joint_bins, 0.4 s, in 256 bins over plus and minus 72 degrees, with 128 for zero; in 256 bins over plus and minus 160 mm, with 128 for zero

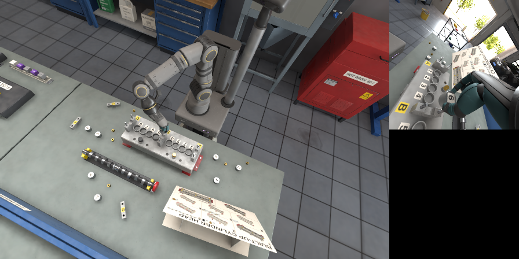R joints 43 -2 13 113 38 79 -109, 371 -60 224, 0 0 -100, 37 93 0, 15, tips 13 20 104, 13 57 105, 5 38 53. Torso joints 564. Base. Camera 720 178 990, -47 -12 -87, -41 90 10

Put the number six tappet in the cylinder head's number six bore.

134 146 121 128 128 116 113 0 128 128 128 128 128 128 128 128 128 128 128 128 128
